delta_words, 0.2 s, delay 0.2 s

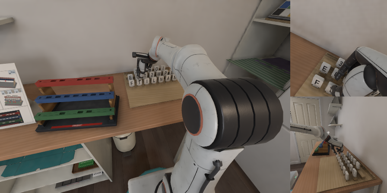R -37 404 665, -23 97 6, -23 -12 97, 6, tips 21 47 177, 24 86 178, 8 62 106, -14 57 94, -30 56 85. Base. Camera 498, 0 66 75, 100 0 0

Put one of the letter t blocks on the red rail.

R down 29 away 1 ccw 1 close 6t500508500i500494500m500500500r500500500l500499501
